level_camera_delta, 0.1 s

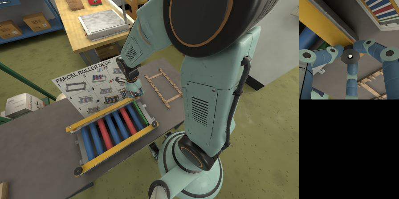R -91 538 345, 0 100 0, 68 0 73, 22, tips 0 -18 145, 20 4 145, -13 14 145. Base. Head -31 60. Camera 645, 0 87 50, 100 0 0

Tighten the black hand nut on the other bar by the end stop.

R500500500500501500503t501530481i454495469m526465470 B500500500 E500500
